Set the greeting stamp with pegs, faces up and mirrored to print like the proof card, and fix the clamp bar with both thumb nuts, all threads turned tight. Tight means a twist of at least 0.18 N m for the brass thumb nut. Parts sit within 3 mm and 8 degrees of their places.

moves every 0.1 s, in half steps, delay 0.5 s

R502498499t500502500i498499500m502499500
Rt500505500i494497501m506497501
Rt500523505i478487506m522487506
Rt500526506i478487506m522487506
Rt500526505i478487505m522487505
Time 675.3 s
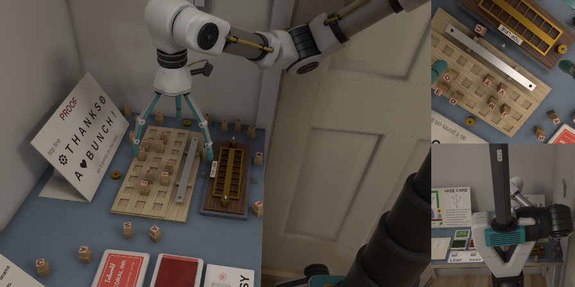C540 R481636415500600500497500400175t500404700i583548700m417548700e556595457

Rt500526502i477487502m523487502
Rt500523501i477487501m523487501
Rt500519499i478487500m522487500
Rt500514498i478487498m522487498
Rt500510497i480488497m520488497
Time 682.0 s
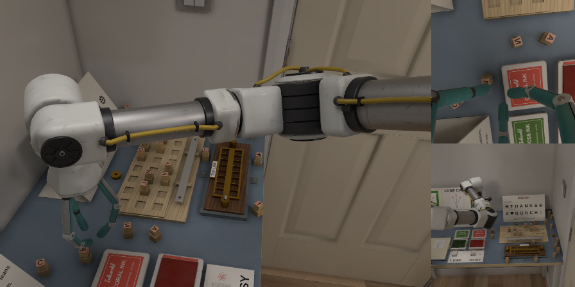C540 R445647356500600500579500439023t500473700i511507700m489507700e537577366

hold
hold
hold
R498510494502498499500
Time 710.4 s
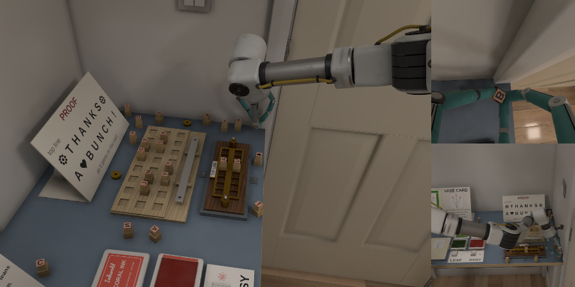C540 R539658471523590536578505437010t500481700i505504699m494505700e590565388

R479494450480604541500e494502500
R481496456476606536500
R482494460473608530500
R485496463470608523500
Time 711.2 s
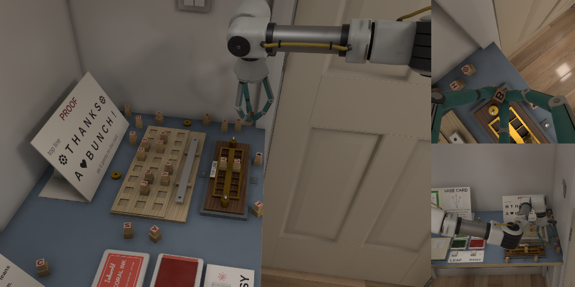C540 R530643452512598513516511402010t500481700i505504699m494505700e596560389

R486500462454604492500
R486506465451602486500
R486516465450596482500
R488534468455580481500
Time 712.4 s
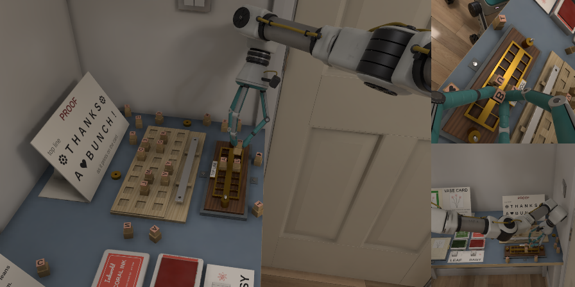C540 R519651432479585451402481508010t500481700i505504699m494505700e574566386

R512508498504502502500
R516510494508504504500
R516508491
R511500491
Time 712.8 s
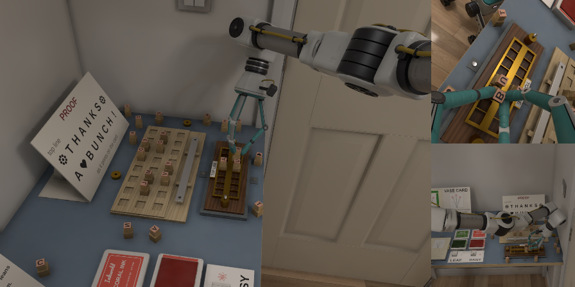C540 R519655432479585451402482510009t500481700i505504699m494505700e567566385

R499500490t500501500i500498500m499497500
R496502493i499497501m497494500
R502500493502500499500i497495500m496491499
R503498495505500496500t500504499i496493499m496490499
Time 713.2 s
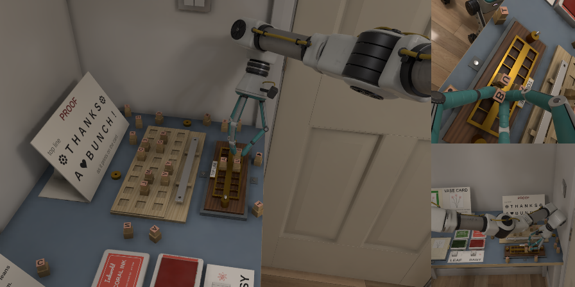C540 R520657432479585453402482511009t500481700i505504699m494505700e574569385

R501500492508500491500t500506499i495492498m496489499
R497500490512500487500t500509498i496491497m497489499
R498502488
R501502492505498493500
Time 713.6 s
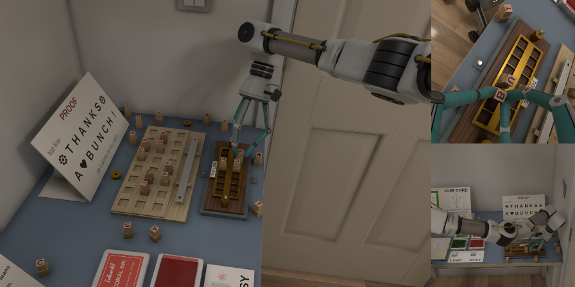C540 R521658432477586454403480511011t500480700i507505700m495505700e579570385

hold
Rt500507498i503500499m504502499
R502502493t500510497i505501499m507504499
Rt500513496i506500499m509504499
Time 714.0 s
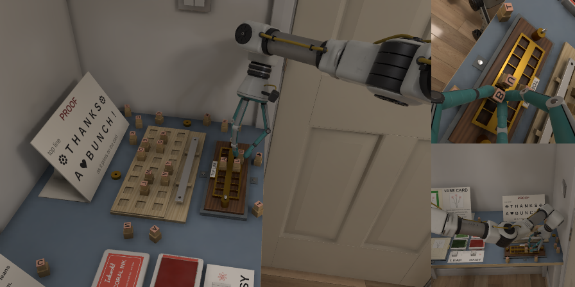C540 R521658432481589458402484511010t500479700i504503700m492502700e582571385

Rt500513496i504497499m507500499
R500498494503500500500t500510497i500493499m503494499
R496498493506500495500t500507499i494488499m498486499
R495500491511500488500e497496503
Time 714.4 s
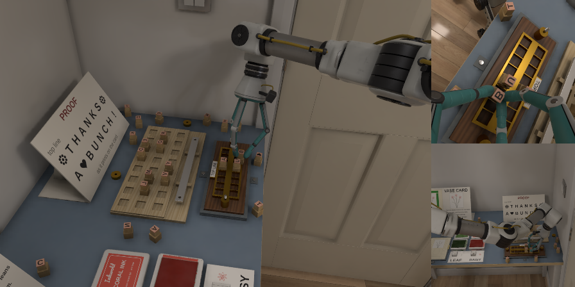C540 R521658432484590459401487510011t500480700i505505699m493504700e582571385

R494504490
R498510491505500493500t500498501i492496498m493491499
Rt500498500i490496496m490488498
Ri487495495m488488498
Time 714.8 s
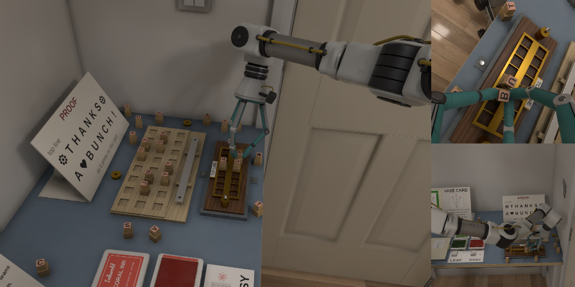C540 R521659432484590459401487510013t500485698i511507700m500510700e582571385

R502510493t500501500i487494494m488488499
Rt500505500m489488501
Rt500510499i496497498m492489503
hold
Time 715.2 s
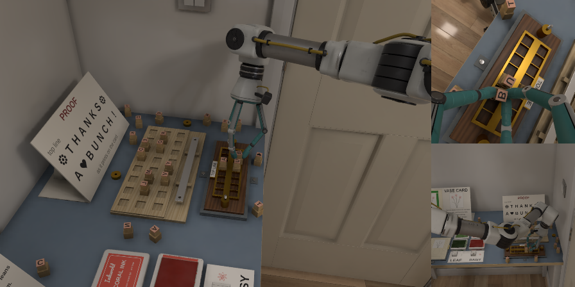C540 R520659431489592464401492510011t500482700i509504701m498507700e583570385

R505504496
R503500495t500506498i504501501m503501501
R503500495t500509497m505502501
Rt500513495i506501502m508502501
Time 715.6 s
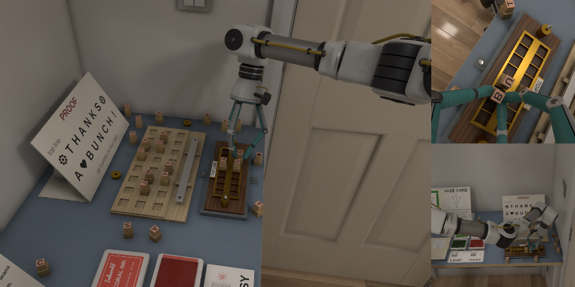C540 R520659431489593464401492510010t500478700i501502698m492502697e583571385

Rt500514496i506498502m507499501
Rt500513496i503494501m504494500
Rt500510498i499490499m499488498
R500494494
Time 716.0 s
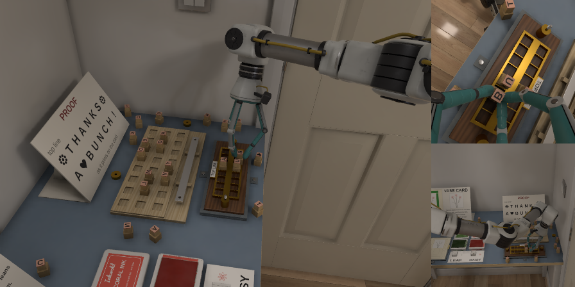C540 R520658431489593464401492510010t500479700i504504699m493504699e583570385

R500476494
R501454492
R503426482
R502412462498500501500
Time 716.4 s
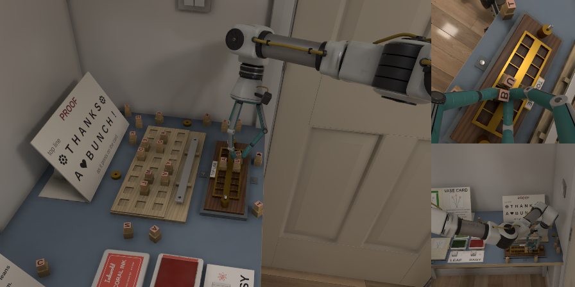C540 R520659431489592463401492510012t500485698i511507702m499510701e583570385

R502428425495500504500
R499458388492500509500
R499484362491500511500
R498492352488500510500e587478492
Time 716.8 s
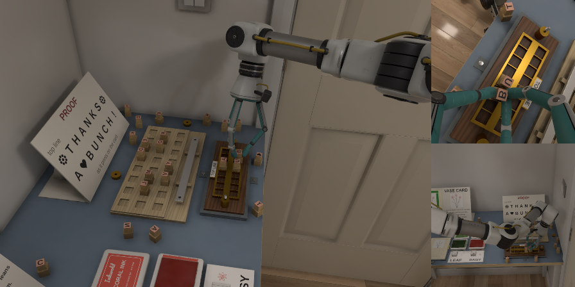C540 R520656431489592463401492510011t500483699i509505702m498507701e585569386

R498496349488500510500
R497500351488500510500
R498508358489500509500
R499520372489500509500
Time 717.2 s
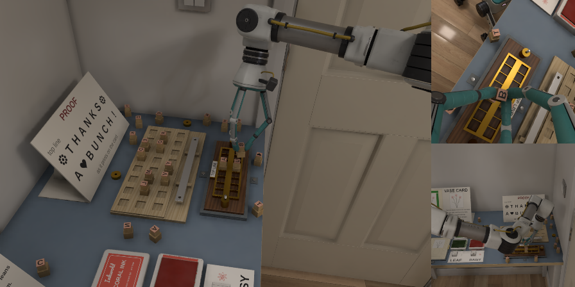C540 R520644417487591462401490510011t500483699i509505702m498507701e603565386

R498540408
R499556446494500505500
R499564474
R502566490
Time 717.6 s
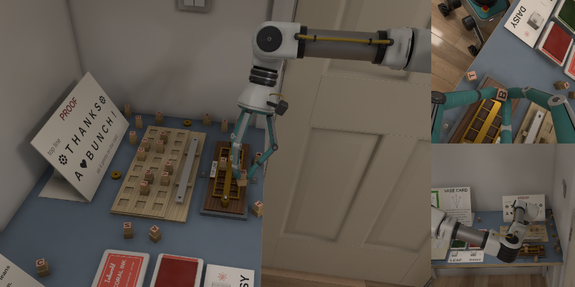C540 R519643394482589457402485510011t500483699i509505702m498507701e614561385

R502558496
R502550499
R500532497
hold
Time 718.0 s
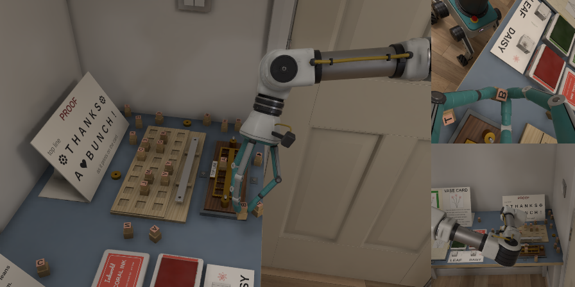C540 R518651376479586453402482511011t500483699i509505702m498507701e618563383

hold
hold
hold
hold
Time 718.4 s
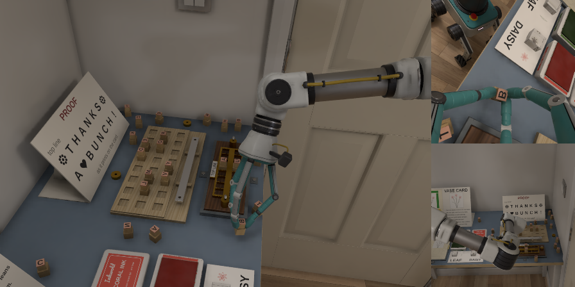C540 R519661376478585452402481511011t500483699i509505702m498507701e616568381

R502498499
R500498500
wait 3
R497500497504496492500
R495504497506492485500
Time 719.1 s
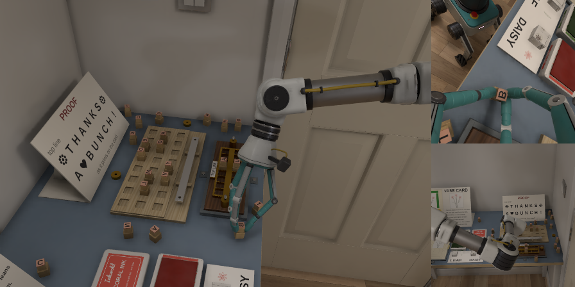C540 R518662376478585453402481511011t500483699i509505702m498507701e616569381

R495510497506492485500
R496512495
R500508497
R502502496502500499500
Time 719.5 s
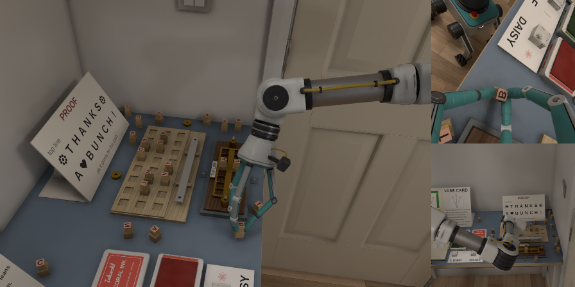C540 R518663376479586453402482511011t500483699i509505702m498507701e616569381

hold
R500498497
hold
Rt500489500i503503497m493504500
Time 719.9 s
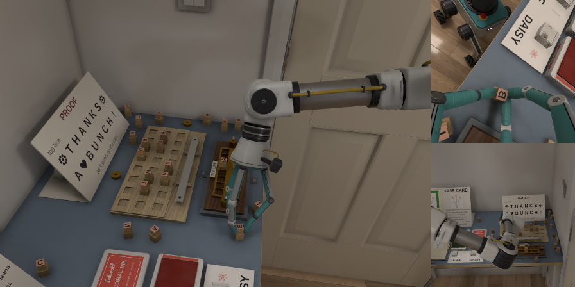C540 R518665376487588454401489507011t500483699i509505702m498507701e611573381

Rt500487500i508506498m489506500
Rt500488499i507507497m490506499
Rt500493500i503503499m493504500
Rt500501500i497498500m499498500
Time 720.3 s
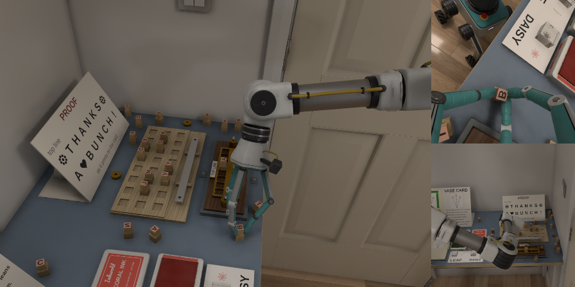C540 R518665376487588454401489507011t500483699i510505702m498507701e611573381

Rt500503501i496496501m501496500
Rt500504501m502495500
Rt500502500
hold
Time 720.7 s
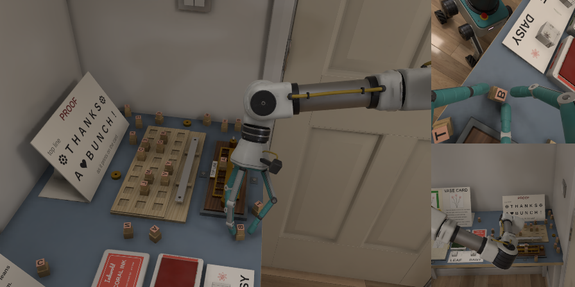C540 R518665376487588454401489507032t500469699i516511698m488512700e611573381

hold
R500476497
R499456496509496498500
R497450487539486493500
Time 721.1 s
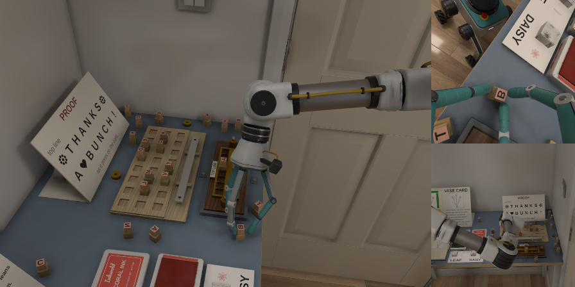C540 R518665376487588454401489507024t500472700i512507699m488508700e611573381

R492462475566474488500
R487476469575472486500
R486486475563476488500
R490492485542486494500
hold
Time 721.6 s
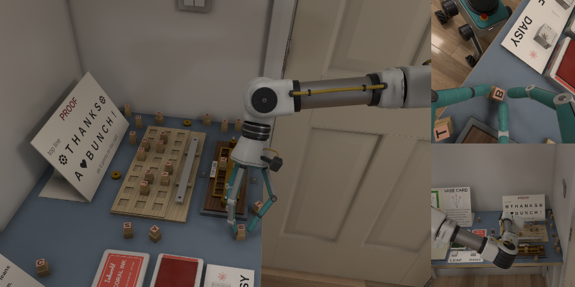C540 R518661376488590457401489505023t500473699i512507699m489507700e612570382

hold
hold
hold
R503510497500506500500
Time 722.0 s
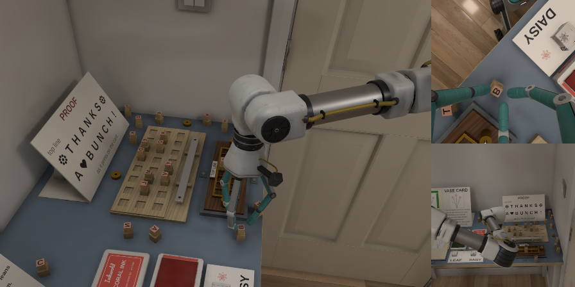C540 R517658375499600491401498489023t500473699i512507699m489507700e609572382

R506522498500512500500
R506532498500512500500
R505534496
R502524496
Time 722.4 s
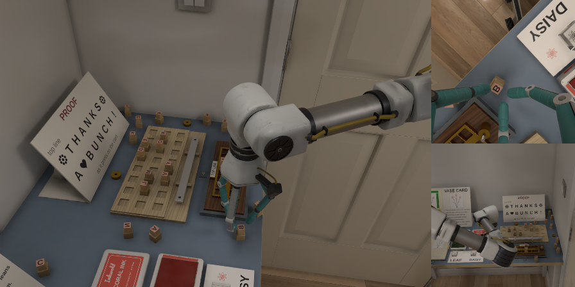C540 R517658375500600500401500486023t500473699i512507699m489507700e608574381

hold
hold
hold
Rt500509500i494496500m506496499
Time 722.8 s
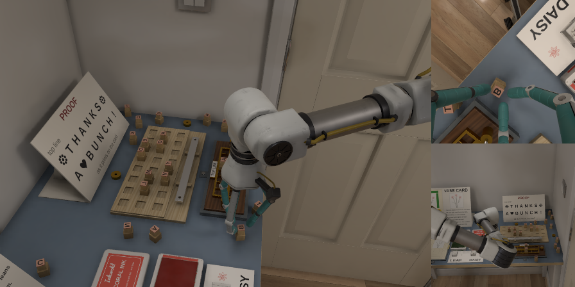C540 R518662375500600500400500491023t500473699i512507699m489507700e608576380

hold
hold
Rt500505500i497498500
Rt500507499i495497499m503496500
Rt500510499i494496499m505495500
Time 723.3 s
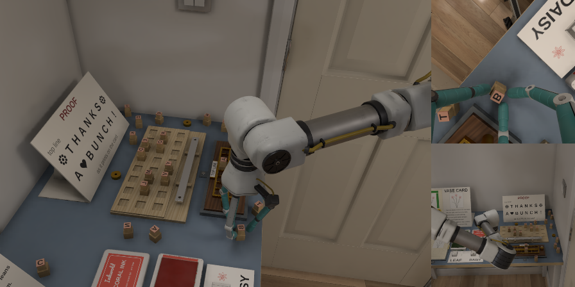C540 R518665375500600500400500492023t500473699i512507699m489507700e608577379

Rt500511498i494495498m506493499
Rt500512496i494493497m507492497
Rt500513495i495492496m507490496
hold
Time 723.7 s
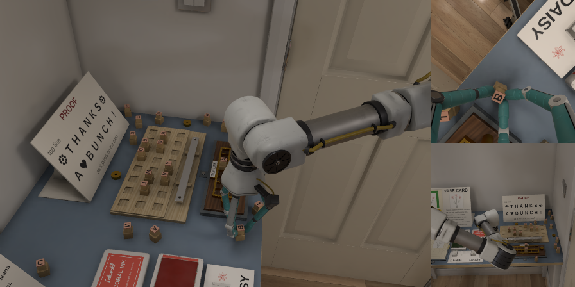C540 R518665375500600500400500492012t500480700i507504700m493505700e608577380

hold
hold
hold
hold
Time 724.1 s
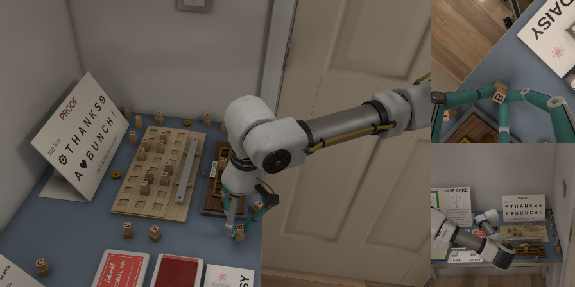C540 R518664375500600500400500492009t500482700i505505700m494505701e608577380

R500474497
R500448497
R500414500500502500500
R502398509498502501500
R505406546497506503500
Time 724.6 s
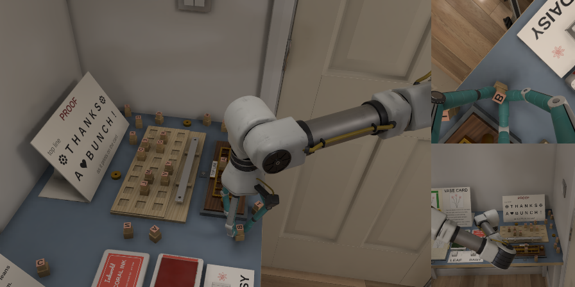C540 R518664375500600500400500492009t500482700i505505700m494505701e608577380

R507428589495510507500
R508460627495516510500
R509480647495518512500
R510492657493520514500
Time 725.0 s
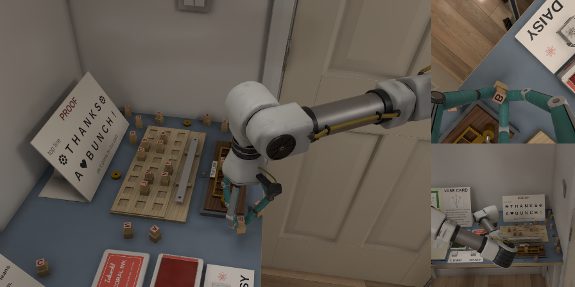C540 R518653375499600500400499492009t500482700i505505700m494505701e609571382

R511496658493520514500
R510500657493518514500
R511508646495518512500
R508530611495514510500
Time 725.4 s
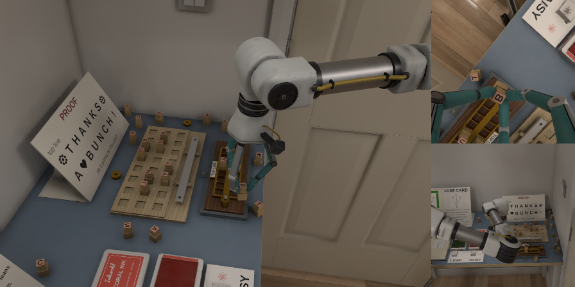C540 R518644391495600498400495499009t500482700i505505700m494505701e612563385

R505552571
R504562533500504503500
R502554512
R502534499
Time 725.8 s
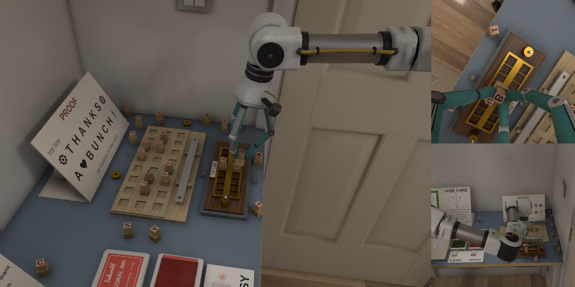C540 R519644419487599493401488511009t500482700i505505700m494505701e613559386

hold
hold
R502498496
hold
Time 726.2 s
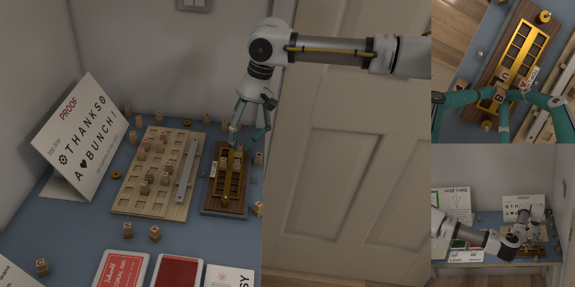C540 R520654432483598491403485517009t500482700i505505700m494505701e607566385

hold
R500496497
R499498496503500500500
R499500490506500500500
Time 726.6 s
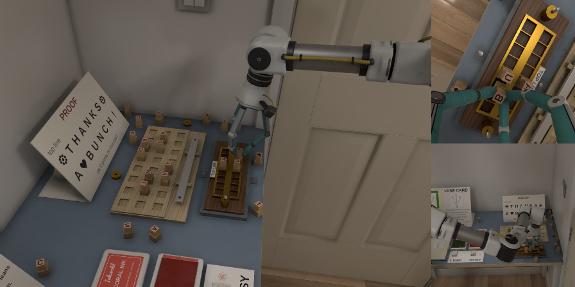C540 R520656432483598492403484517009t500482700i505505700m494505701e607567385

R500502487507500502500
R499502490
R500502494
hold
R502502499502500499500
R504500499503500497500
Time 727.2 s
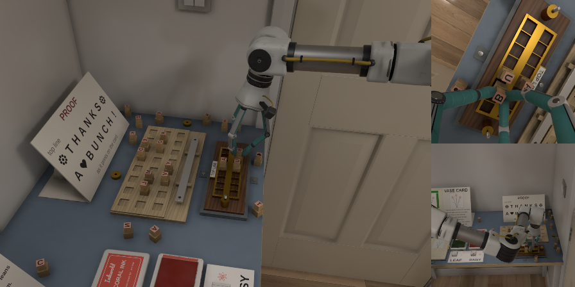C540 R520657431483598494403484516009t500482700i505505700m494505701e608566385

R503498497505500493500
R498498494510500487500
R492500491514500483500
R488504489516500481500
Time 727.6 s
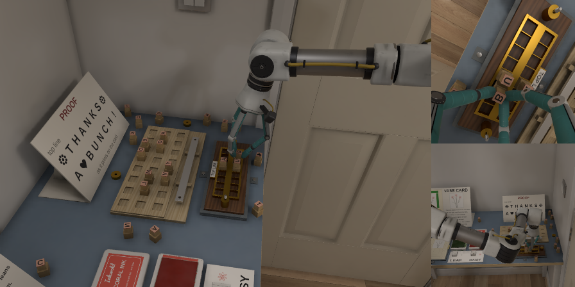C540 R520657431482598495403483516009t500482700i505505700m494505701e609567384

R491504489513500484500
R494506492
R498506494
hold
